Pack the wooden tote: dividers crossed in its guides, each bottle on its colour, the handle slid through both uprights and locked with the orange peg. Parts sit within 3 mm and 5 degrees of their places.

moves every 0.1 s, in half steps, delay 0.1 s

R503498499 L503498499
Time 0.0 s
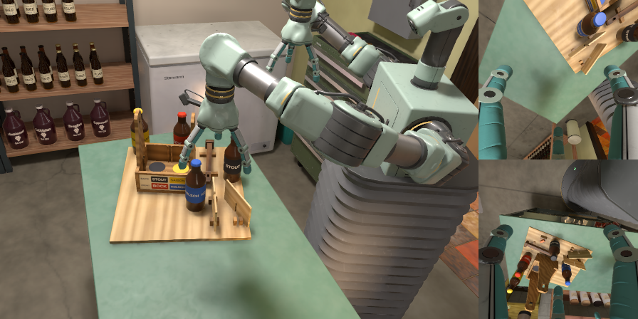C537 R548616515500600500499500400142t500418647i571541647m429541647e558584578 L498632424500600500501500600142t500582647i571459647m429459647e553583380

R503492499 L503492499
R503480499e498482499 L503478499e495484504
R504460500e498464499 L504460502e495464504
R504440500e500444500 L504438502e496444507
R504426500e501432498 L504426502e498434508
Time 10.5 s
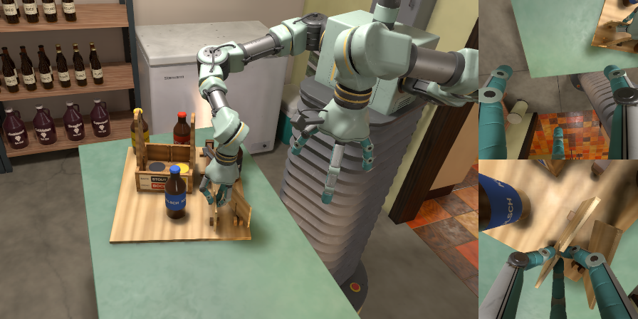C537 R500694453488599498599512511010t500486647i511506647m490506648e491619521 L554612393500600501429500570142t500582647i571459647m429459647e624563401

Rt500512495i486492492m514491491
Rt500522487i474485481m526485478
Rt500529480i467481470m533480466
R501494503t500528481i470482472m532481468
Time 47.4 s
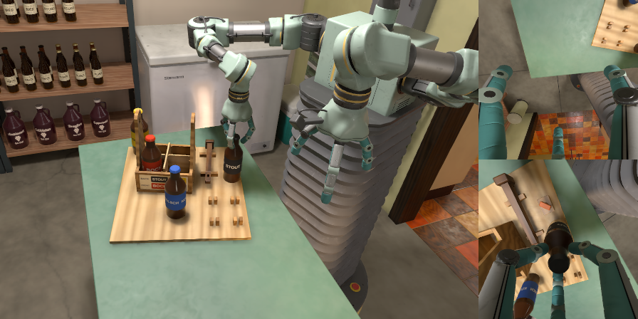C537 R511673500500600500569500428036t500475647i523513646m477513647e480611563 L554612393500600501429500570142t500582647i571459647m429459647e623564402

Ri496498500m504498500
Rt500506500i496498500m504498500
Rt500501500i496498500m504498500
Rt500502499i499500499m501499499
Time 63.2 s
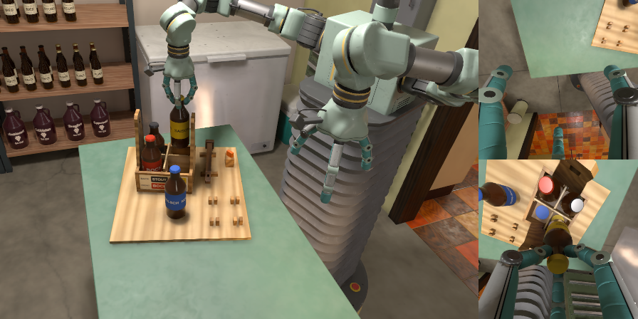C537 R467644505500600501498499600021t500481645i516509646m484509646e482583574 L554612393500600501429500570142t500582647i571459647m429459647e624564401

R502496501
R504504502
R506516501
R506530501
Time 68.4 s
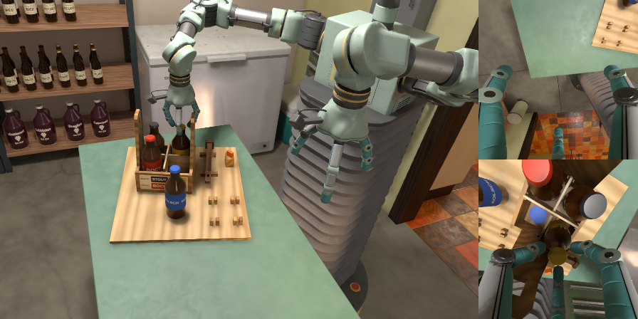C537 R467665504500600501498499600044t500470647i526515646m474515647e480594573 L554612393500600501429500570142t500582647i571459647m429459647e624564401

R460464464500482500500
R451470443500482500500
R455476416499484502500
R472482393499486502500
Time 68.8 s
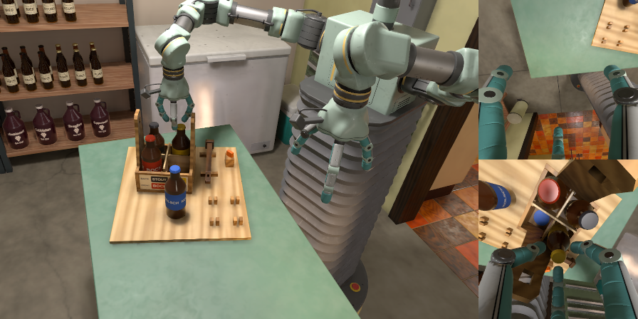C537 R463659500501600501490499600044t500470646i526515646m474515647e480591568 L554612393500600501429500570142t500582647i571459647m429459647e624564401

R497490375499486502500
R520496364499488502500
R539500358499488502500
R550504359500490500500
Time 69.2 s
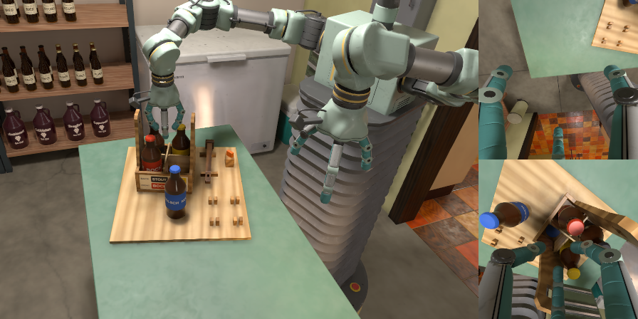C537 R459657483501600501483499599044t500470647i526515646m474515647e481590550 L554612393500600501429500570142t500582647i571459647m429459647e624564401

R552508372500490500500
R550512389
R542514414499494502500
R532514438
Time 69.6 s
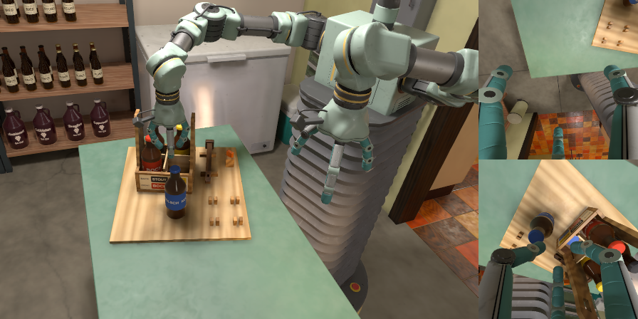C537 R466658462501600502478499597044t500470647i526515646m474515647e486591530 L554612393500600501429500570142t500582647i571459647m429459647e624564401

R521510464497498501500
hold
hold
hold
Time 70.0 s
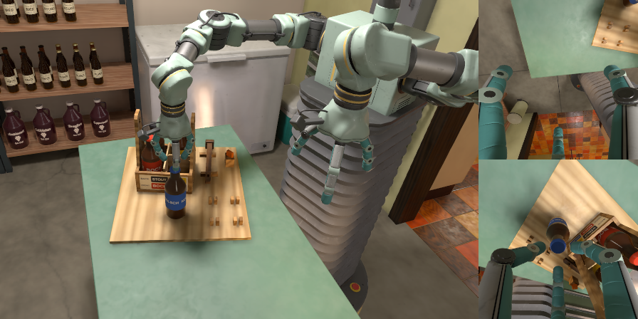C537 R470661454500600501476499597044t500470647i526515646m474515647e490593522 L554612392500600501429500570142t500582647i571459647m429459647e624564401

hold
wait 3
R500498504
R499498506
hold
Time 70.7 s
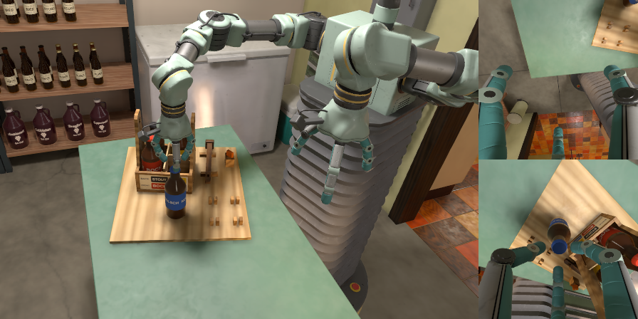C537 R470661454500600501476499597044t500470647i526515646m474515647e490593522 L554612393500600501429500570142t500582647i571459647m429459647e624564401

hold
hold
R503498504
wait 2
R503512504
R504528505
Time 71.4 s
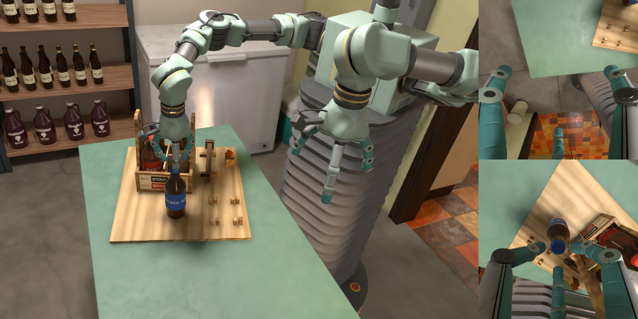C537 R470661454500600501476499597044t500470647i526515646m474515647e489593522 L554612393500600501429500570142t500582647i571459647m429459647e624564401

R504546505
R504554505499498502500
R503552504
R503544504
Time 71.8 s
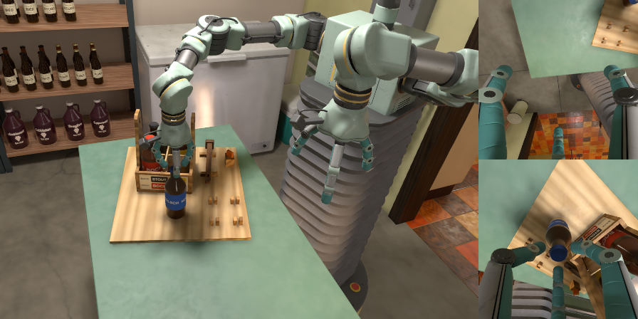C537 R470668454500600501476499597044t500470647i526515646m474515647e489597522 L554612393500600501429500570142t500582647i571459647m429459647e624564401

R501528503
R503514504
hold
hold
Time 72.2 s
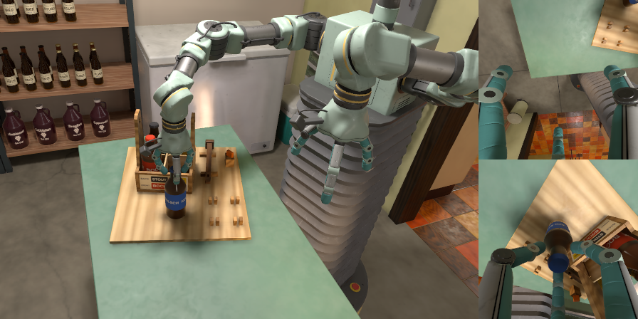C537 R470672454500600500475500597044t500470647i526515646m474515647e489600522 L554612393500600501429500570142t500582647i571459647m429459647e624564401

hold
Rt500504500i497499500m504498500
Rt500505500i496498500
R501496503m504498500
Rt500505500i496498500m504498500
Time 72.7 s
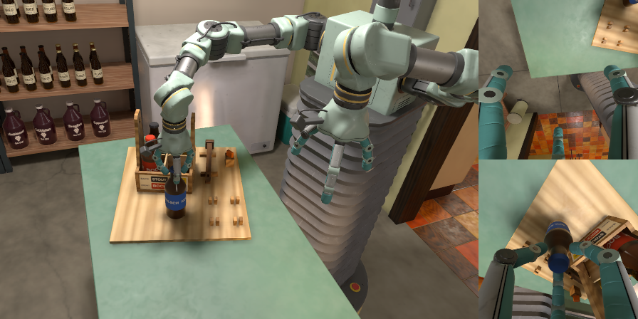C537 R470673454500600500475500597038t500473646i524513646m477513647e489600522 L554612393500600501429500570142t500582647i571459647m429459647e624564401

Rt500505500i496498500m504498500
Rt500505500m504497500
Rt500505500i496498500m504497500
Rt500505500i496498500m504497500
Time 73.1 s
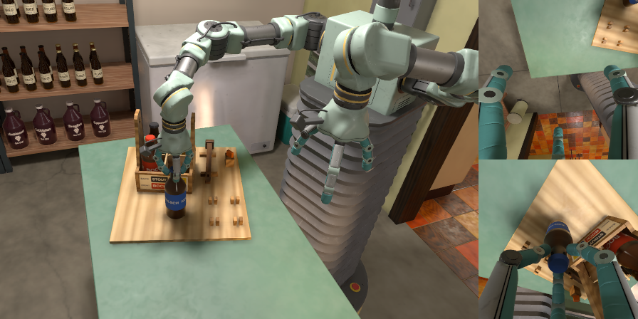C537 R470672454500600500475500597028t500479647i520511646m481511647e489600522 L554612393500600501429500570142t500582647i571459647m429459647e624564401

Rt500499500i496498500m502499500
Rt500505498i495497498m507496497
Rt500516492i481489489m520488488
Rt500523488i475485483m527485482
Rt500521489
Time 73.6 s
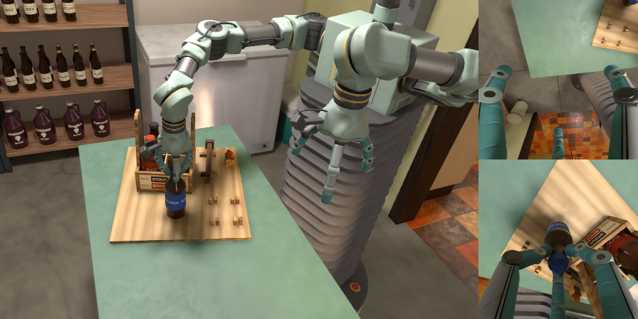C537 R470672454500600500475500597023t500481646i517510646m483509646e489600522 L554612393500600501429500570142t500582647i571459647m429459647e624564401

R503496504
Rm525485484
hold
R503494504
R503492504
R503488504
R503482504
R503474504
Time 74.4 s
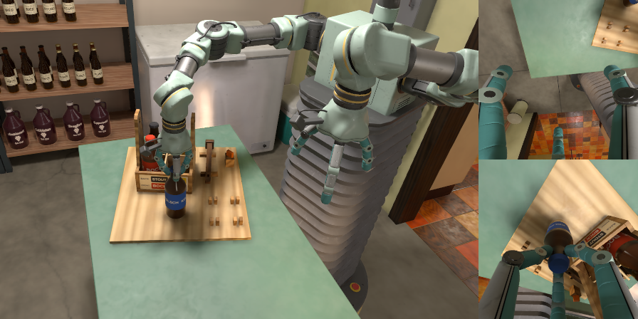C537 R470672454500600500475500597022t500482646i517510646m484510646e489600522 L554612393500600501429500570142t500582647i571459647m429459647e624564401

R502464505500492500500
R500450509500482500500t500521489i475485483m526484482
R497430519500468500500t500524487i472483480m529483479
R493412530500460500500t500526484i469482476m532481475
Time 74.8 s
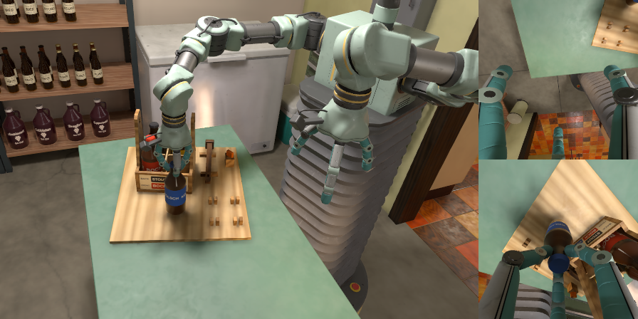C537 R470667455500600500471500596022t500482646i517510646m484509646e489598522 L554612393500600501429500570142t500582647i571459647m429459647e624564401

R489400548500454500500t500527483i468481474m533480473
R488398563500452500500m533480474
R488406579500452500500i468481475
R490418594500452500500
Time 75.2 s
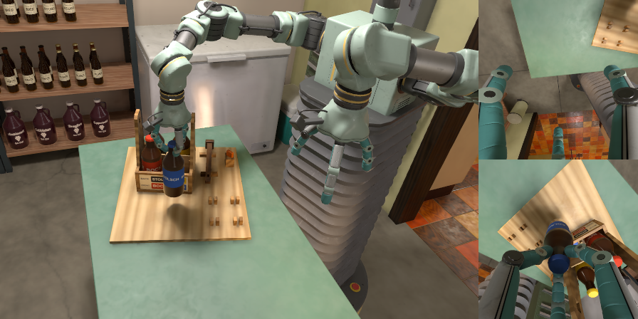C537 R468654461500600500449500586021t500482646i516510645m484509646e487589528 L554612392500600501429500570142t500582647i571459647m429459647e624564401

R492434604501452498500
R496448608501452498500
R500466601501452498500
R504482589500452500500
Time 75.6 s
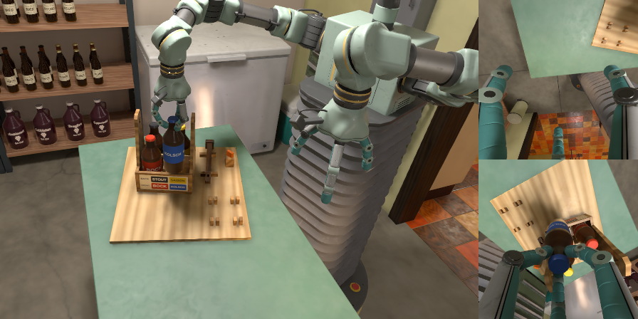C537 R467644476500600500429500571021t500482645i516510645m484509646e484581543 L554612393500600501429500570142t500582647i571459647m429459647e624564401

R506496566500454500500
R505504543500460500500
R504504522500472500500
hold
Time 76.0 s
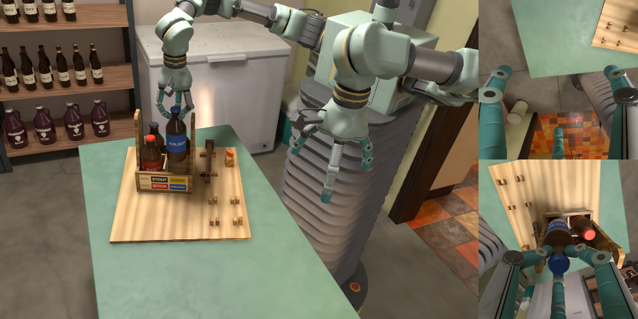C537 R467644486500600500415500552021t500482645i516510645m484509646e483579555 L554612393500600501429500570142t500582647i571459647m429459647e624564401

hold
hold
hold
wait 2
R504494500
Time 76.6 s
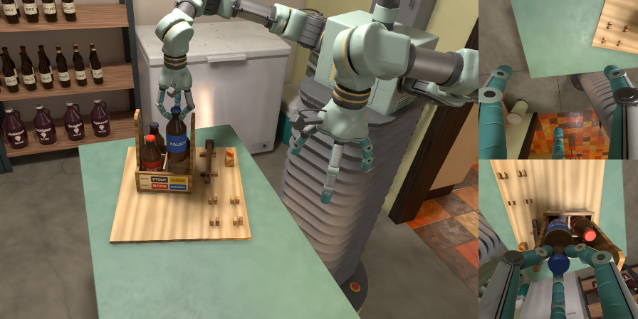C537 R467644487500600500413500548021t500482645i516510645m484509646e483579556 L554612393500600501429500570142t500582647i571459647m429459647e624564401

hold
hold
R507506499502500501500
R510516498
R510532498504498502500
